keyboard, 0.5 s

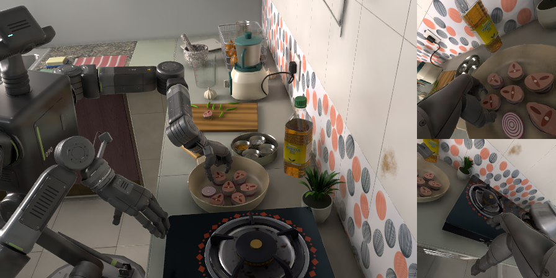R -198 647 668, 0 100 0, 98 0 -20, 96, tips 15 -12 123, 21 106 124, 4 106 125, -13 107 122, -28 104 102. L -20 794 1025, 0 100 0, -82 0 -57, 29, tips 15 -16 124, 15 -76 125, 7 -44 70, -10 -40 63, -22 -39 57. Base. Camera 1631, -4 54 84, 100 7 0

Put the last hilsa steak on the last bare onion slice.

L> a8 r46 w89 e11 z3 middle 0 0 2 ring 0 0 3 little 0 0 1
